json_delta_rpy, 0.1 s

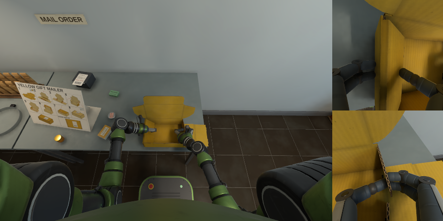R 473 -119 32, 78 -6 -62, -8 -100 1, 0, tips 0 -7 125, 12 6 128, -12 8 132. L 450 118 34, 23 -27 -94, -7 -96 26, 42, tips 0 29 128, 12 -29 130, -12 -30 130. Base. Head 0 60. Camera 96 1 925, 50 0 -87, 0 -100 0

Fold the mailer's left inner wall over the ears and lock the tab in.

{"left": {"position": {"x": -0.4, "y": 1.8, "z": -4.1}, "rotation": {"roll": 2.5, "pitch": -0.1, "yaw": 0.7}, "grip": 0.30, "thumb": {"thumb_x": 0.0, "thumb_y": -1.3, "thumb_z": 0.1}, "index": {"index_x": 0.0, "index_y": 1.1, "index_z": 0.3}, "middle": {"middle_x": 0.0, "middle_y": 1.2, "middle_z": 0.3}}}
